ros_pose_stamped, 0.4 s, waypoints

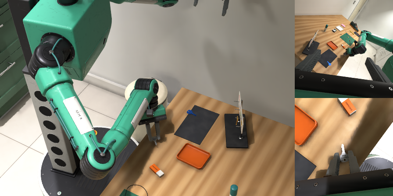R 441 -187 35, 23 -33 -92, -83 -56 0, 21. L 538 250 367, 10 -95 -30, -91 -21 36, 110. Camera 890 -1313 1473, -27 65 -71, 94 33 -5
right_pose: {position: {x: 0.4409, y: -0.1867, z: 0.0349}, orientation: {x: 0.864, y: -0.460, z: 0.181, w: 0.096}}
right_gripper: {position: 0.0211}
left_pose: {position: {x: 0.5382, y: 0.2495, z: 0.3672}, orientation: {x: 0.693, y: -0.412, z: 0.357, w: 0.473}}
left_gripper: {position: 0.1100}

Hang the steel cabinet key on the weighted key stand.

right_pose: {position: {x: 0.4409, y: -0.1868, z: 0.0529}, orientation: {x: 0.865, y: -0.456, z: 0.185, w: 0.096}}
right_gripper: {position: 0.0157}
left_pose: {position: {x: 0.5378, y: 0.2489, z: 0.3675}, orientation: {x: 0.693, y: -0.412, z: 0.356, w: 0.473}}
